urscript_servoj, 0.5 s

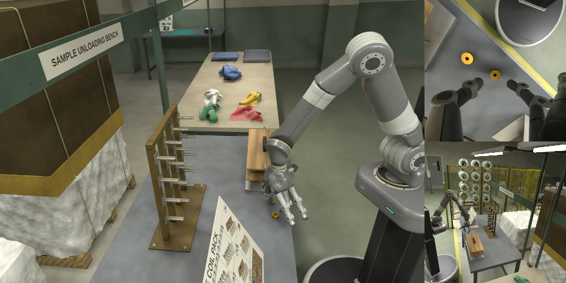R joints 6 26 -23 129 12 34 -157, 420 -185 74, -1 0 -100, -23 97 0, 49, tips 0 -37 176, 30 124 157, 0 35 178, -30 124 157. Torso joints 761. Base. Camera 895 624 902, -23 -84 -50, -95 29 -5
servoj([0.1018, 0.4520, -0.4082, 2.2518, 0.2019, 0.5868, -2.7394])
rq_move(173)
set_thumb([0.000, -0.037, 0.176])
set_index([0.030, 0.124, 0.157])
set_middle([0.000, 0.035, 0.178])
set_ring([-0.030, 0.124, 0.157])
set_torso([0.761])
set_base([0.000, 0.000, 0.0000])

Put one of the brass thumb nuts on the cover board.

servoj([0.1239, 0.4636, -0.3839, 2.2539, 0.2165, 0.5636, -2.7715])
rq_move(172)
set_base([0.000, 0.000, 0.0001])
